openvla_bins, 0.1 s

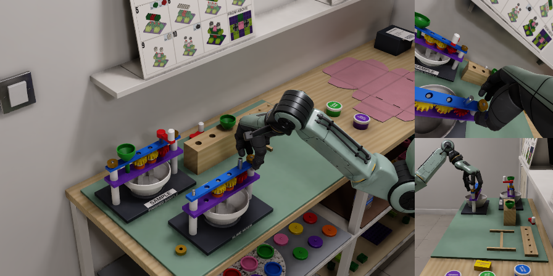R 111 48 1397, -5 78 63, -36 -60 71, 36, tips 18 28 148, 31 84 150, 8 84 150, -13 48 77. Base. Camera 1000, 3 -82 -57

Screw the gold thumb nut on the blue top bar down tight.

129 128 128 129 102 110 76 128 128 128 128 128 128 128 128 128 128 128 128 128 128 128
